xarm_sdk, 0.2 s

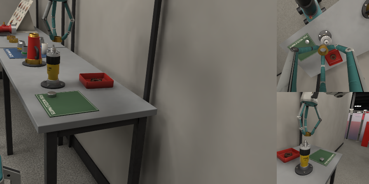R 380 -15 977, 0 0 -100, 84 54 0, 34, tips 0 -22 199, 20 12 199, -21 13 199. Base. Camera 131 -1207 1189, 46 83 -33, 89 -45 10
arm.set_servo_cartesian([380.0, -14.7, 977.5, 180.0, 0.2, 122.5])
arm.set_gripper_position(166)
arm.move_thumb(0.0, -22.3, 198.7)
arm.move_index(20.3, 12.2, 199.1)
arm.move_middle(-21.0, 12.5, 199.2)
base.move(0.0, 0.0, 0.0)

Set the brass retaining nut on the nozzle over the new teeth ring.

arm.set_servo_cartesian([370.8, 7.0, 960.7, 180.0, 0.1, 151.3])
arm.set_gripper_position(96)
arm.move_thumb(0.0, -9.0, 195.0)
arm.move_index(3.5, 2.3, 193.7)
arm.move_middle(-3.8, 1.7, 193.7)
base.move(0.1, -0.2, 0.0)
